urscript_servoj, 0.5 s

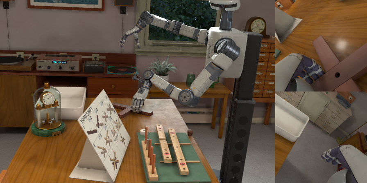R joints 98 51 -81 97 -110 79 -133, 626 -246 363, 0 0 -100, 100 0 0, 96, tips 15 -12 123, 21 106 124, 4 106 125, -13 107 122, -28 104 102. L joints 30 -1 -44 81 -18 -109 95, 551 68 20, 3 -1 -100, -48 -88 0, 44, tips 15 -17 124, 21 -77 126, 4 -76 125, -13 -77 121, -28 -79 109. Torso joints 743. Base. Camera 509 1983 747, 2 -95 -30, -100 -4 5
servoj([1.7072, 0.8872, -1.4153, 1.6949, -1.9193, 1.3706, -2.3238]) # right
rq_move(0) # right
set_thumb([0.015, -0.012, 0.123]) # right
set_index([0.021, 0.106, 0.124]) # right
set_middle([0.004, 0.106, 0.125]) # right
set_ring([-0.013, 0.107, 0.122]) # right
set_little([-0.028, 0.104, 0.102]) # right
servoj([0.5274, -0.0223, -0.7625, 1.4125, -0.3224, -1.9056, 1.6666]) # left
rq_move(137) # left
set_thumb([0.015, -0.017, 0.124]) # left
set_index([0.021, -0.077, 0.126]) # left
set_middle([0.004, -0.076, 0.125]) # left
set_ring([-0.013, -0.077, 0.121]) # left
set_little([-0.028, -0.079, 0.109]) # left
set_torso([0.743])
set_base([0.000, 0.000, 0.0000])

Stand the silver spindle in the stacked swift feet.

servoj([1.7078, 0.8856, -1.4155, 1.6953, -1.9199, 1.3719, -2.3222]) # right
servoj([0.5261, 0.1173, -0.7332, 1.6519, -0.2503, -1.9770, 1.5021]) # left
rq_move(172) # left
set_thumb([0.015, -0.024, 0.124]) # left
set_index([0.021, -0.070, 0.126]) # left
set_middle([0.004, -0.069, 0.125]) # left
set_ring([-0.013, -0.069, 0.121]) # left
set_little([-0.028, -0.072, 0.109]) # left
set_base([0.000, 0.000, 0.0001])
